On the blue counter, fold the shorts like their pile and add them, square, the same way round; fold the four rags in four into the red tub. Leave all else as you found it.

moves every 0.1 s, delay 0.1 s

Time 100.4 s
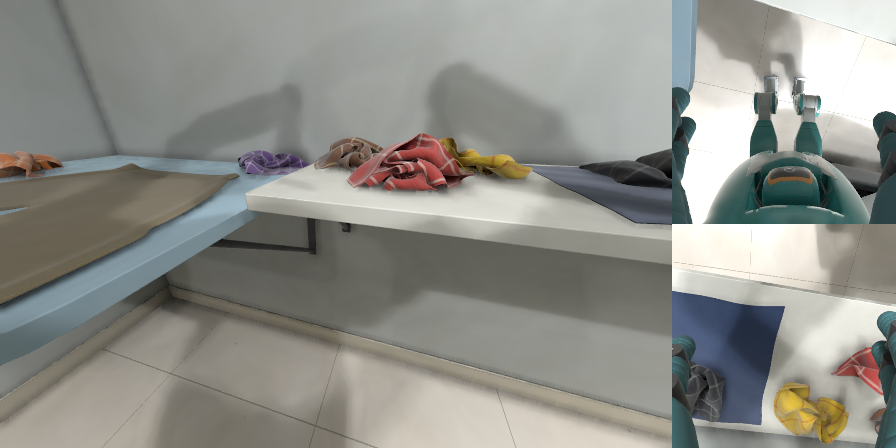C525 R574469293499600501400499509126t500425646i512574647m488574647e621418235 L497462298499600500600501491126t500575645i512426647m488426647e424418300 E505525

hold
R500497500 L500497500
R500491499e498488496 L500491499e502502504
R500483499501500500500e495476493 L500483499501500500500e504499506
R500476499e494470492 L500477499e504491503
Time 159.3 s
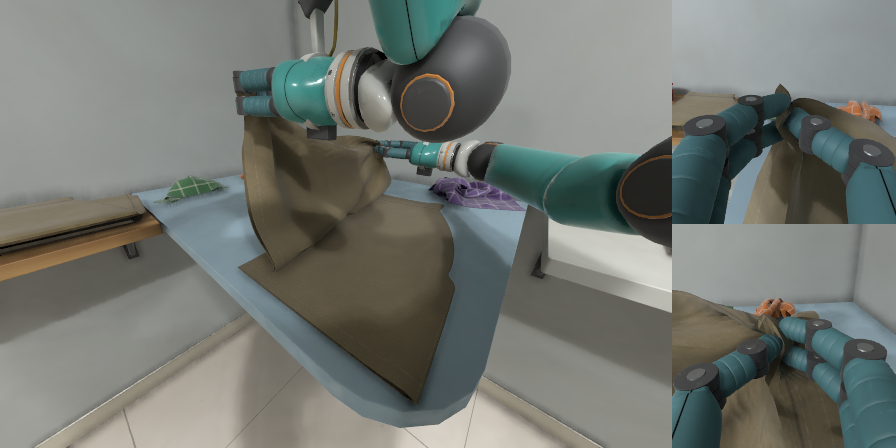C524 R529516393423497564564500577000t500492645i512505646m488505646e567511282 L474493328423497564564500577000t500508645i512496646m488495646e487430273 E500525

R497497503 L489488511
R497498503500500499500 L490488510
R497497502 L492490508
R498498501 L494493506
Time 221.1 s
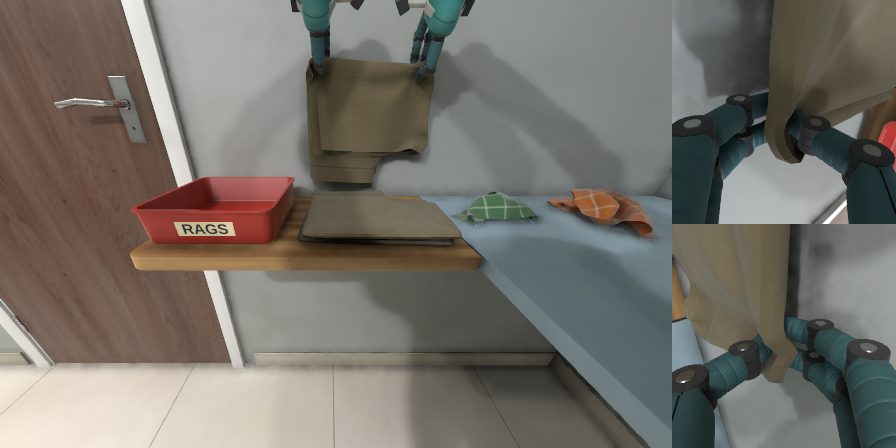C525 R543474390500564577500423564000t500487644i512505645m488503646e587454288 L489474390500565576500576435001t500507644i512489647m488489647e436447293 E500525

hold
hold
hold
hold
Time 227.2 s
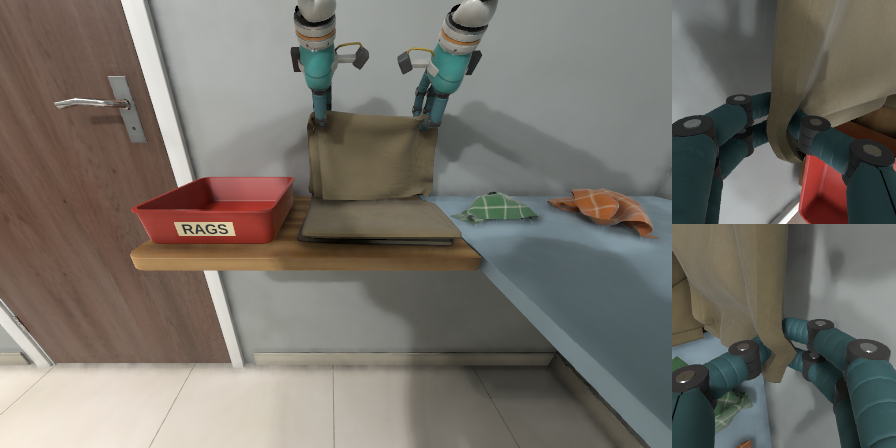C525 R543500376500573568500432573000t500487644i512505645m488503646e597463284 L490500376500573568500568427001t500507644i512489647m488489647e428456294 E500525

R501506485 L501505485501500500500
R501506485 L501506485
R500505485501499500500 L500506485
R501506486 L500506485501499500500
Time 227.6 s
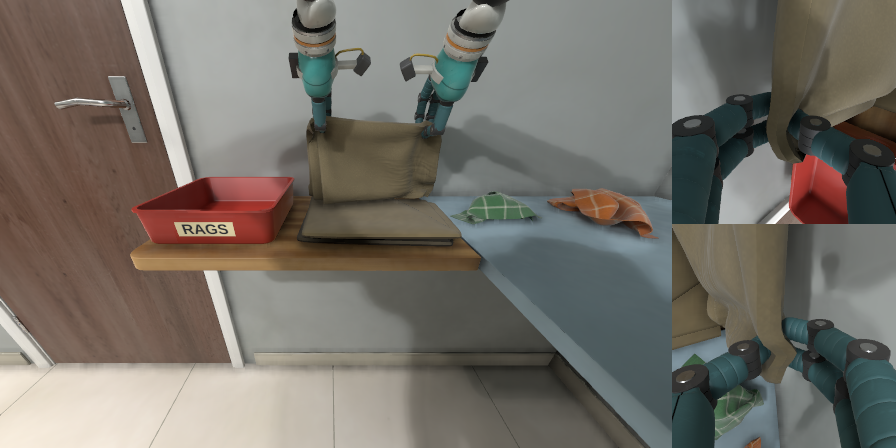C525 R544503370500573569500431573000t500487644i512505645m488503646e601464282 L490503370500572569500569428001t500507644i512489647m488489647e424457294 E500525

R501507486501500500500 L500507486
R501508487501500500500 L500508487501500500500
R501509487502500500500 L500508487501500500500
R500508487 L500508487502500500500
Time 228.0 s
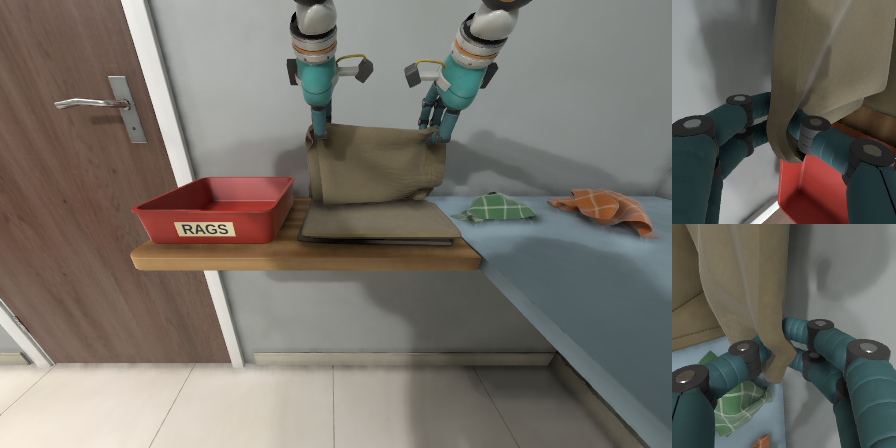C525 R544506364500571570499430571000t500487644i512505645m488503646e605466279 L490506363500571570500570429001t500507644i512489647m488489647e422458293 E500525

R500508487501500500500 L500508487
R501508487501500500500 L500509487501500500500
R501509486502500500500e507501494 L500509487502500500500
R500509486 L500509487
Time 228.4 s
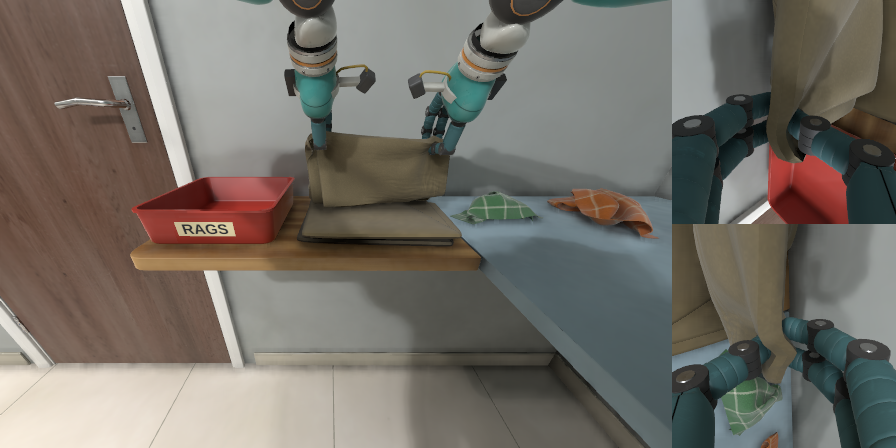C525 R544510358500570572500428570000t500487644i512505645m488503646e608468277 L490510357500570572500572430001t500507644i512489647m488489647e420460293 E500525

R500509488502500500500 L500509488502500500500
R501511489 L500511488
R501512489502499500500 L500511489502499500500
R501511489 L500511489502499501500
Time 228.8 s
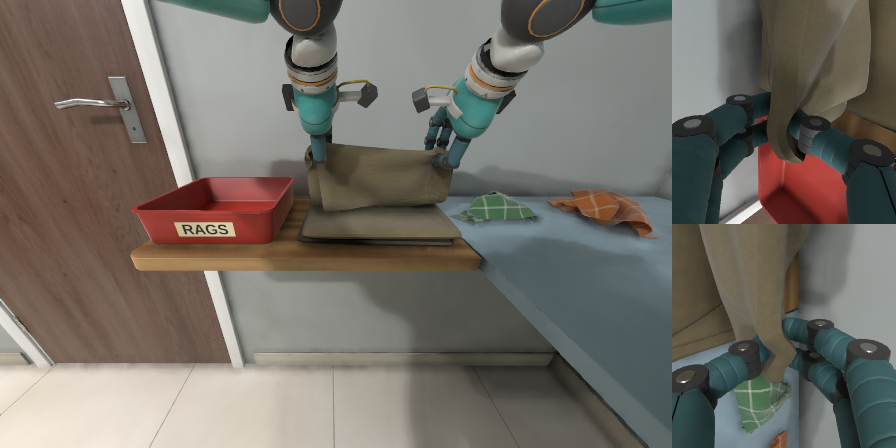C525 R544514352500568574500426568000t500487644i512505645m488503646e610470274 L490514352500568574500574432001t500507644i512489647m488489647e418462293 E500525

R501511488502500500500 L500512489502500501500
R500510489503500500500 L500511489502500500500
R500511489502500500500 L500511489502500500500
R501511489502500500500 L500511489502500500500
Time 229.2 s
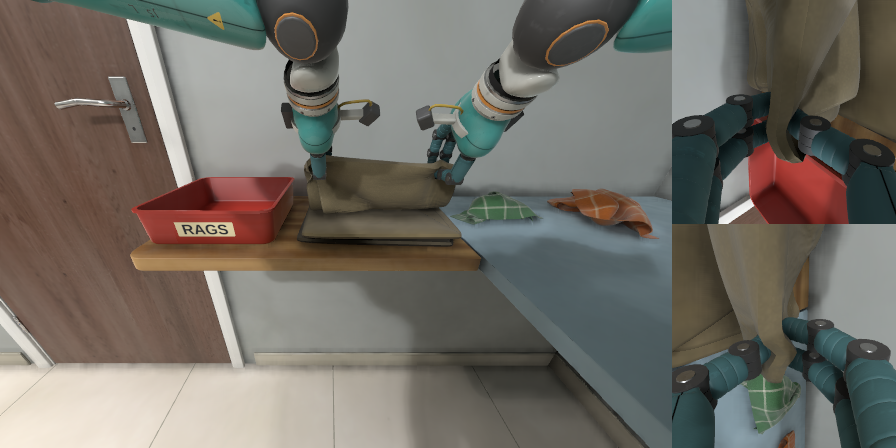C525 R544519347500565576500424565000t500487644i512505645m488503646e612473272 L490519347500565576500576435001t500507644i512489647m488489647e418465293 E500525

R501511488502500500500 L500512489502500500500
R501511488502500500500 L501511489502500500500
R501511489503500500500 L500511489503500500500
R501512490503500500500e502506497 L500512489503500500500
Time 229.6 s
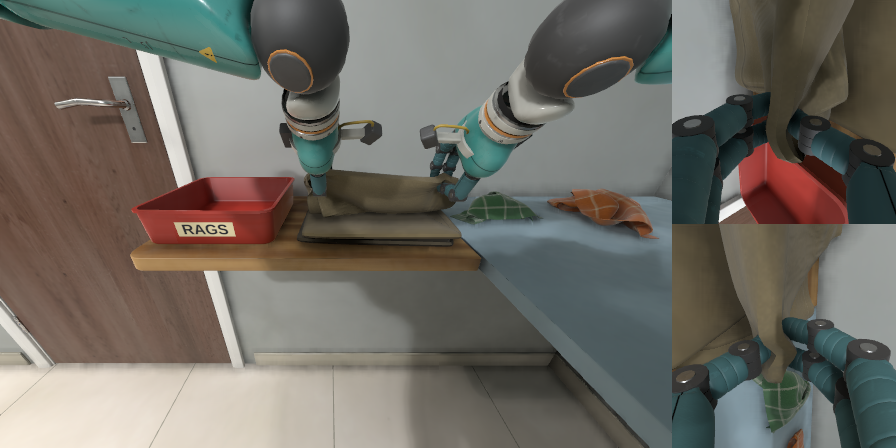C525 R544524342500563578500422563000t500487644i512505645m488503646e614477270 L491524342500563578500578437001t500507644i512489647m488489647e418469292 E500525

R500512490 L500512490502500500500
R500511490502500500500 L500512490502500500500
R500512489503500500500 L500512490503499500500
R500512489503500500500 L500513490503499500500
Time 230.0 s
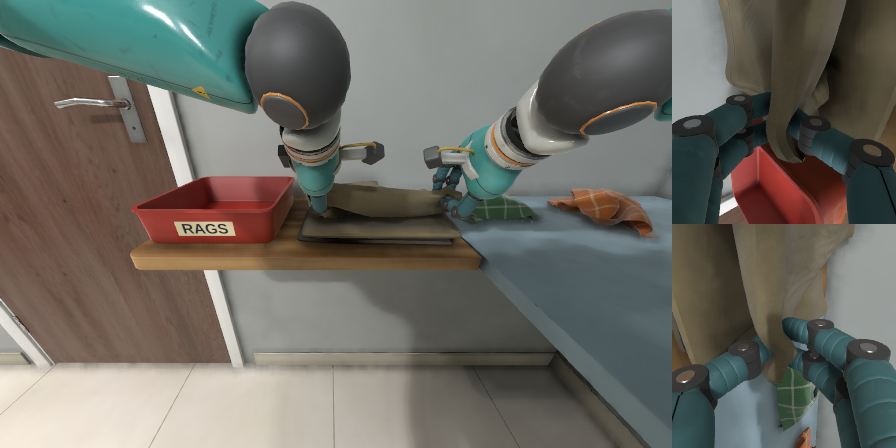C525 R545529338500560580500420560000t500487644i512505645m488503646e615480268 L491529338500559580500580441001t500507644i512489647m488489647e419473292 E500525

R501512490503500500500 L500512490503500500500
R500512490503499500500 L500512490
R500509492 L500510492502500500500
R501506494501500500500 L500507494
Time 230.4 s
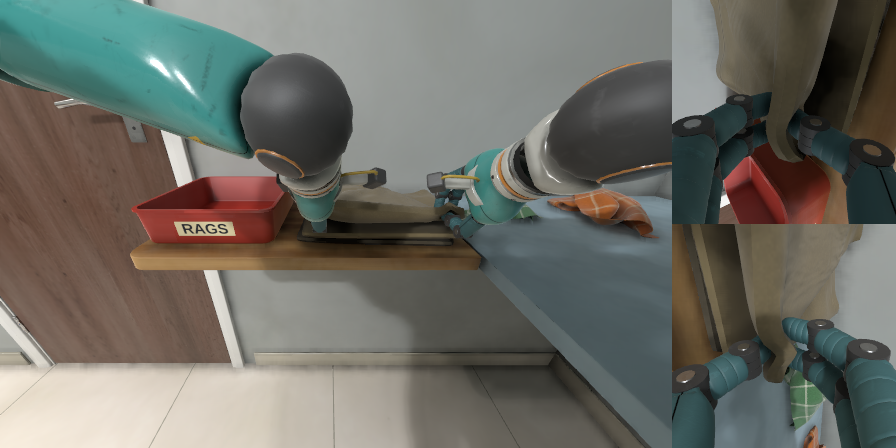C525 R545534333499556583500417556000t500487644i512505645m488503646e615485266 L491534333500556583500583444001t500507644i512489647m488489647e420478292 E500525

R500503497
R500502498
hold
hold
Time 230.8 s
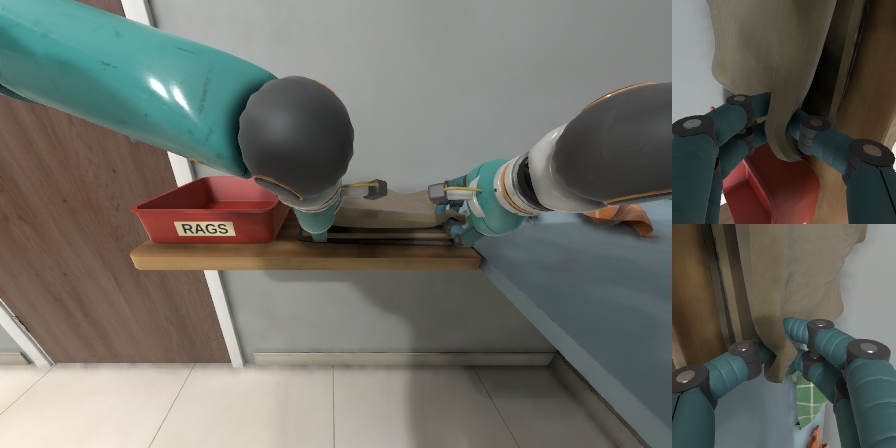C525 R545536332500555584500416555000t500487644i512505645m488503646e616486265 L491536332500555584500584445001t500507644i512489647m488489647e421479292 E500525

hold
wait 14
R500501498501500499500t500522489i500485492m500482490 L500502498501500500500t500479488i500519491m500519491
R500502496t500508496i500499498m500498496 L500503496t500495496i500506496m500506496e504498501
R501502496t500494501i500513501m500515500 L500502497t500512501i500492499m500493499
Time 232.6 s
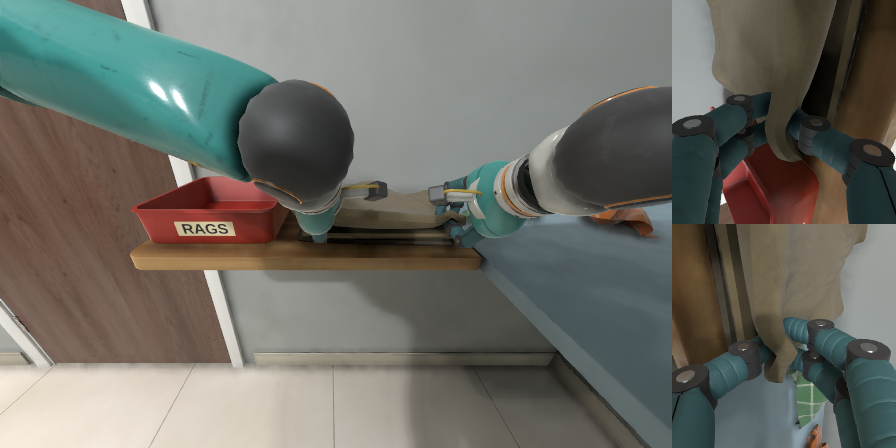C525 R545536331500554584499416554000t500487644i512506645m488503646e616487265 L491537331500554584500584446002t500507644i512489647m488489647e421480292 E500525

Rt500489501i500517501m500519500 Lt500516502i500488500m500489500
Rt500487502i500517501m500519501 Lt500517502i500487501m500487501
Ri500510501m500512501 Lt500510501i500492501m500492501
Rt500496501i500503500m500504500 Lt500505500i500497500m500497500
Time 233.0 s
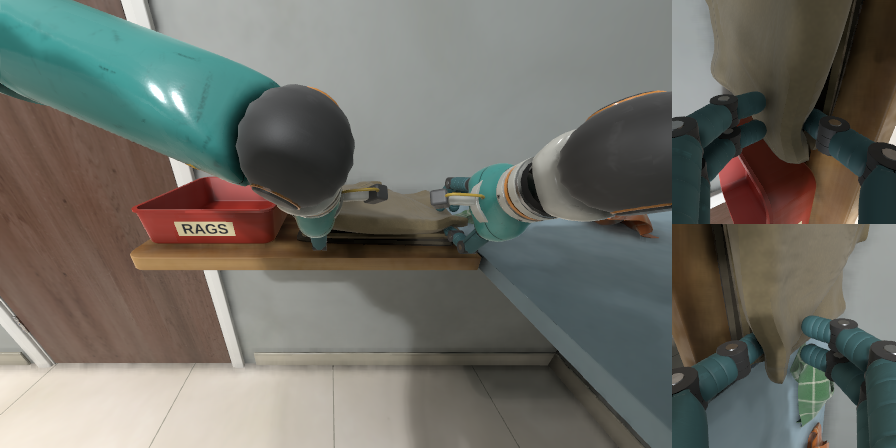C525 R545536331500554584499416554029t500477645i512524646m488523647e616487265 L491537331500554584500584446029t500522645i512477647m488477647e422479292 E500525

L500501500500500501500
Ri500499500m500499500 Lt500503501i500501500
Rm500499500
Rt500497501 Lt500504501
Lt500504501
hold
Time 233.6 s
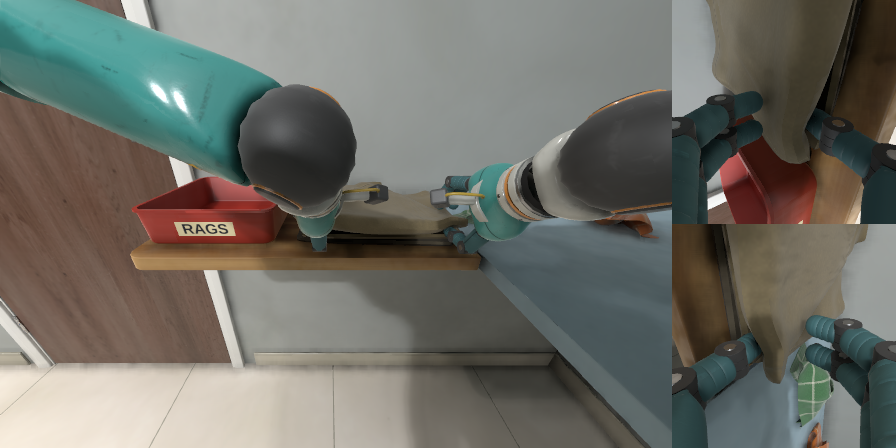C525 R545537331500554584499416554030t500477645i512523646m488523647e616487265 L491537331499554584500584446029t500523645i512477647m488477646e422479292 E500525

Rt500497501
Lt500504502
hold
R500500500t500496501 L500500499
R500500496 L500500496e502497501
R500498492 L501499491t500504501e504493502
R500497487 L501497486e507489503
R500495483t500501500 L501495482500500499500t500499499e509486503
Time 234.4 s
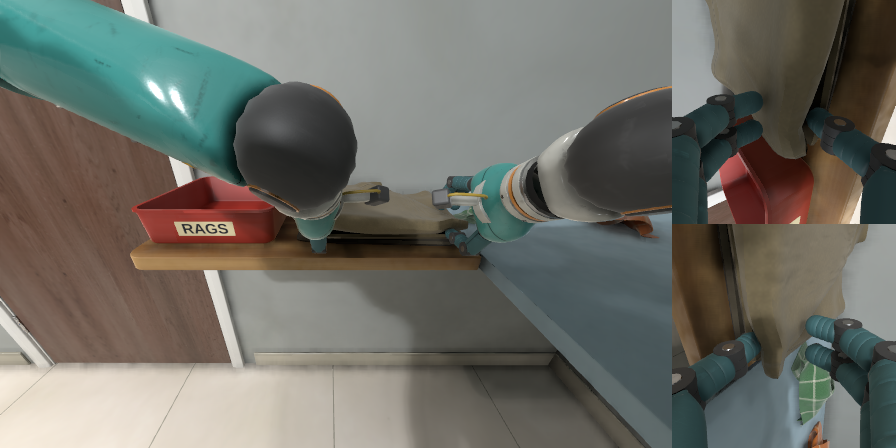C525 R545536329500554584499416554032t500474646i512523646m488523647e616487265 L491536329499554584500584446032t500526647i512477647m488477646e423477293 E500525

R501495482 L501495480t500498499e511485503
R501494483499500501500 L501494482499500500500t500497499e512483503
R499492488497500501500t500502499 L498491489496500500500e505478502
R498487494495500500500 L495486495494500500500e494476500
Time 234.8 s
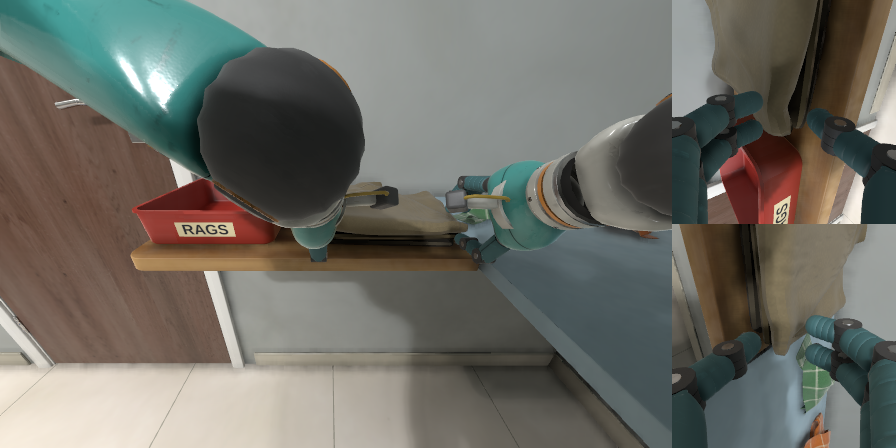C525 R545534321499555584500416555032t500475646i512523646m488523647e618487263 L491534320500554584500584446031t500525646i512477647m488477646e428471294 E500525

R498483500493500500500 L492482500492500500500
R498481503491501500500 L491482503491500500500
R498481504490500500500 L491482503491500500500
R498481504491500499500 L492481503491500500500
